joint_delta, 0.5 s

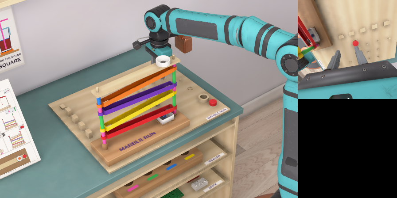R joints -7 1 101 3 77 104, 660 90 136, 0 5 -100, 99 -13 0, 44. Camera -530 1051 1209, 63 -48 -62, -63 -77 -4

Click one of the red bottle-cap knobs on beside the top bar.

R513547526470434481500
